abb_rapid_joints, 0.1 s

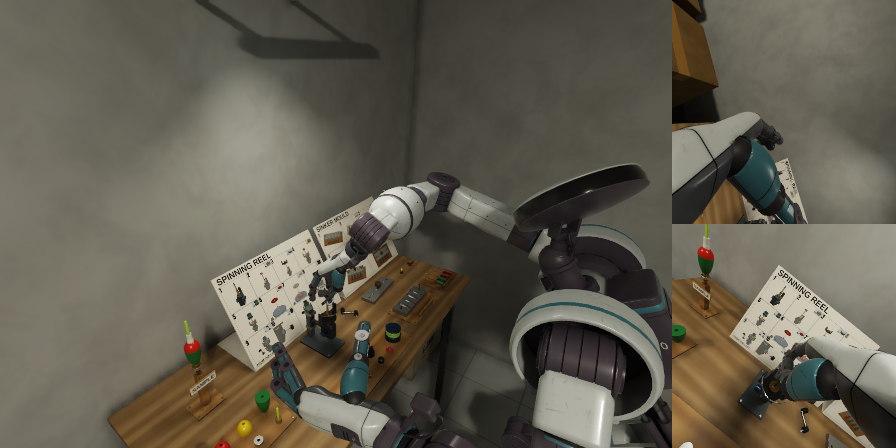R joints 138 13 -89 104 72 -90 86, 673 184 190, -10 -3 -99, 99 8 -10, 0, tips 45 96 117, 40 136 149, 7 50 80. L joints 29 42 73 134 89 -75 100, 450 531 409, 68 -72 12, -72 -65 24, 119, tips 21 14 152, 30 -130 154, 6 -130 154. Torso joints 297. Base. Camera 170 866 817, 54 -73 -41, -81 -58 -3
T_ROB_R: MoveAbsJ [138.2,12.7,-88.8,104.0,71.9,-90.0,86.1], vmax, fine, tool0;
T_ROB_R: g_MoveTo 0.0;
T_ROB_R: Set_thumb [44.6,95.7,117.3];
T_ROB_R: Set_index [39.8,136.1,149.3];
T_ROB_R: Set_middle [7.4,50.0,80.3];
T_ROB_L: MoveAbsJ [29.0,42.3,73.5,134.5,89.3,-75.1,100.0], vmax, fine, tool0;
T_ROB_L: g_MoveTo 119.0;
T_ROB_L: Set_thumb [21.5,13.6,151.9];
T_ROB_L: Set_index [29.9,-129.7,153.6];
T_ROB_L: Set_middle [5.8,-130.2,154.5];
Set_torso [296.6];
Set_base [0.0,0.0,0.0];

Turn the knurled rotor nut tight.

T_ROB_R: MoveAbsJ [137.5,12.0,-88.5,104.0,75.1,-92.8,88.4], vmax, fine, tool0;
T_ROB_R: Set_thumb [44.3,95.9,117.8];
T_ROB_R: Set_index [39.7,135.9,149.3];
T_ROB_R: Set_middle [7.4,50.0,80.2];
T_ROB_L: MoveAbsJ [29.0,42.3,73.4,134.5,89.2,-75.1,100.0], vmax, fine, tool0;
T_ROB_L: Set_thumb [21.3,13.5,151.9];
T_ROB_L: Set_index [29.9,-129.5,153.6];
T_ROB_L: Set_middle [5.8,-130.1,154.5];
Set_base [-0.2,-0.1,0.0];
